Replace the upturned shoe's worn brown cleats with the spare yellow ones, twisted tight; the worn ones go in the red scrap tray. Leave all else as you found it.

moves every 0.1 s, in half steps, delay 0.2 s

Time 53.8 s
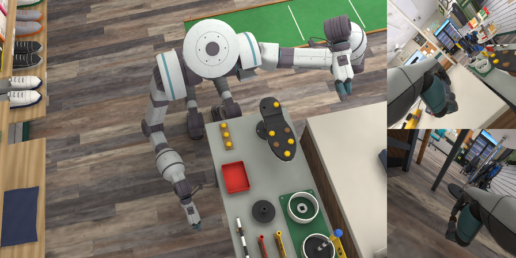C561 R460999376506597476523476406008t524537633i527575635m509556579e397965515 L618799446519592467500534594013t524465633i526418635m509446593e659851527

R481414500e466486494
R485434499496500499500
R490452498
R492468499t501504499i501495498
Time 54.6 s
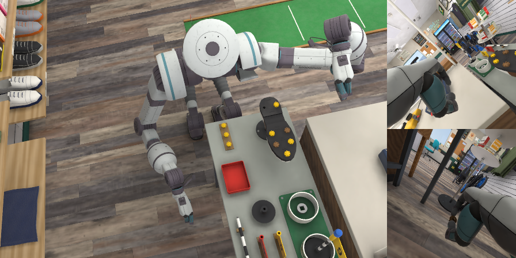C561 R455974376508594468523467408008t524537633i526575636m509556579e389961513 L618799446519592467500534594013t524465633i526418635m509446593e659851527

hold
R500498500
R500494500 L500502500
R500488500e497488501 Le500494513
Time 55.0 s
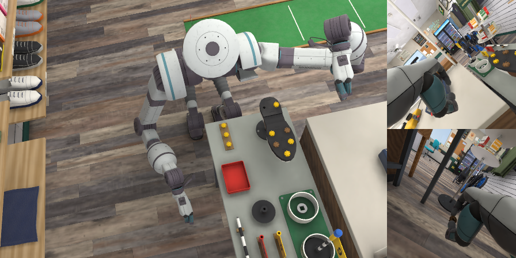C561 R455974376508594468523467408008t524537633i527575636m509555582e389961513 L618799446519592467500534594013t524465633i526418635m509446593e659851527

R500482500498500499500e497482501 Le501490520
R500478500e499480502 Le501488526
R500478500e500478500 Le501488528
R500472500e500474500 L501502498e501486532
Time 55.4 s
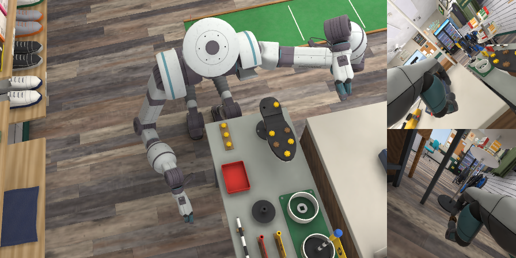C561 R455971376508594467523466409008t524537633i527575636m509555582e389958513 L618799446519592467500534594013t524465633i526418635m509446593e660849531

R500470500e502470501 Le502482537
R500468500e502468501 Le500480542
R500466500e502466501 L500500500500500500500e500476547
R500464500e502464501 Le499472551
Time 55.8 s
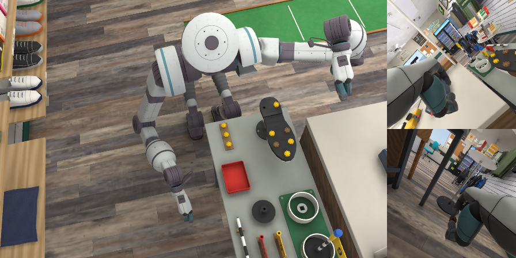C561 R455965376508594467523466409008t524537633i527575636m509555582e389952513 L618799446519592467500534594013t524465633i526418635m509446593e660846538

R500464500e502464501 Le498470552
R500466500e500464500 Le497466554
R500468500e502464501 Le497464554
R500468500e501466503 Le497462554
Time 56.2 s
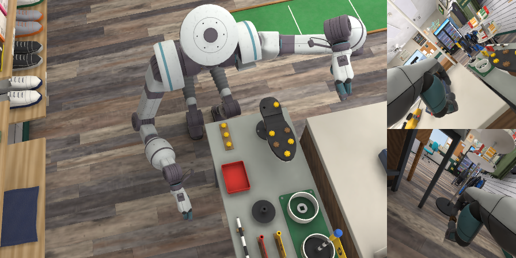C561 R455957376508594467523466409008t524537633i527575636m509555582e389944513 L618800446520592467500533594013t524465633i526418635m509446593e659839549

R500472500e501468503 L498500499e496462552
R500476500e501472503 Le496462547
R500480500e502476501 Le497464544
R502484501e502480501 L500498500e497468537
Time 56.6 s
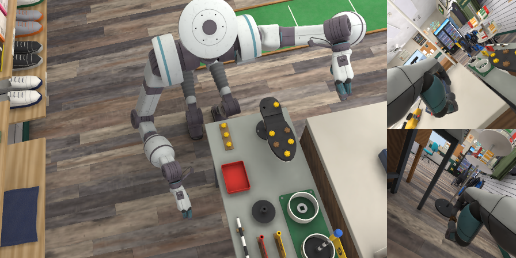C561 R455951376508594467523466409008t524537633i527575636m509555582e390937514 L618800446519592467500533594013t524465633i526418635m509446593e659831559

R502488501e500484500 Le497472531
R500492500e500490500
Re500496500
hold
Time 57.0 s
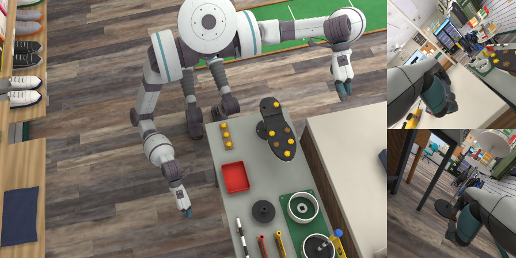C561 R455947376508594467523466409008t524537633i527575636m509555582e390934514 L618799446519592467500533594013t524465633i526418635m509446593e658825566

hold
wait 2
R500498500
R500496500 L500500500
R500494500e504494501 Le498488512
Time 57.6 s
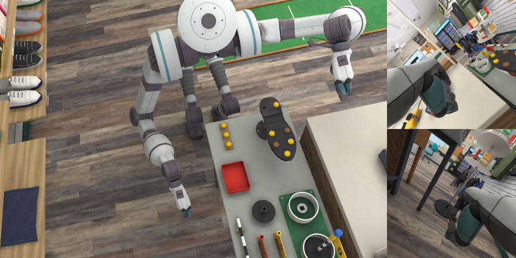C561 R455947376508594467523466409008t524537633i527575636m509555582e390934514 L618799446519592467500534594013t524465633i526418635m509446593e658825566

R500492500e504492501 Le497480520
R499492502e504492501 Le496476522
R499492502e502492501 Le497472526
R500490500t501503499m500500501e502488501 Le493458538
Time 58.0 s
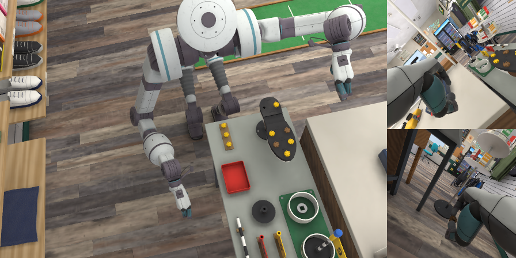C561 R455946376508594467523466409008t524537633i527575636m509555582e390932514 L618799446519592467500533594013t524465633i526418635m509446593e657822569

R500488500e504486501 L500500500e489434555
R500486500e504486501 Le487430555
R500484500e503486499 Le487442542
R500484500e502484501 Le491454531
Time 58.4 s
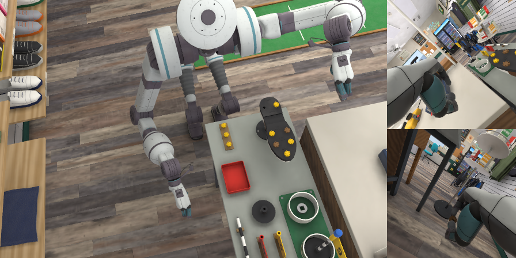C561 R455943376508594467523466409008t525537633i527575636m509555583e391930515 L618799446520592467500533594013t524465633i526418635m509446593e655810579

R502484501e504482501 Le491460524
R500482500e504480501 Le492464523
R500480500e502480501 Le493464521
R501480498e502480501 Le493466519
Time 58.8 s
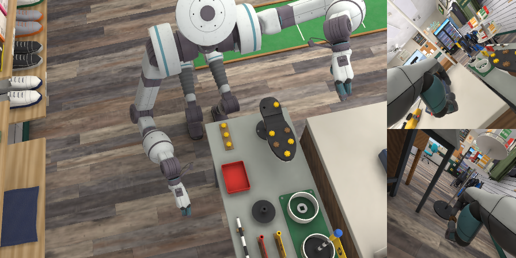C561 R455939376508594467523466409008t525537633i527575636m509555583e391926515 L618800446519592467500533594013t524465633i526418635m509446593e654802584

R500480500e502478501 Le494468517
R500478500e502478501 Le495468515
R500476500e502476501 Le495468515
R500478500e504476501 Le495468513
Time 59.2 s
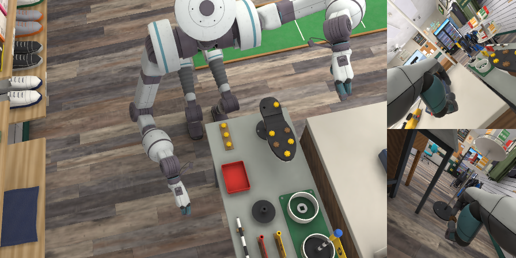C561 R455935376508594467523466409008t525537633i527575636m509555583e392921515 L618799446519592467500534594013t524465633i526418635m509446593e652795588

R500478500e504476501 Le495468513
R500476500e502476501 Le496470511
R500476500e502476501 Le497472509
R500478500e502476501 Le497472509
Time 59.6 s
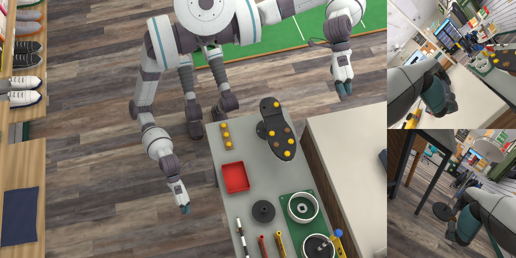C561 R455930376508594467523466409008t525537633i527575636m509555583e392916515 L618800446519592467500533594013t524465633i526418635m509446593e651788590

R500478500e502476501 Le497472508
R500476500e502476501 Le497474508
R500476500e502476501 Le498476506
R500478500e502476501 Le498476506
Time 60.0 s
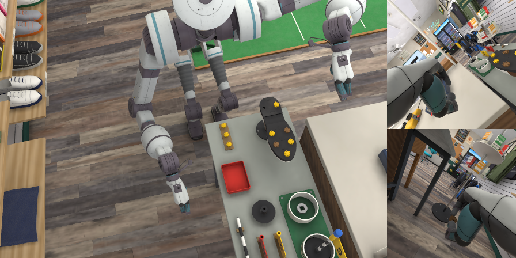C561 R455925376508594467523466409008t525537633i527575636m509555583e393911515 L618800446519592467500534594013t524465633i526418635m509446593e651783592

R500478500e502478501 Le498476506
R500478500e502480501 Le498478506
R500480500e500480500 Le499480504
R500480500e500480500 Le499480504
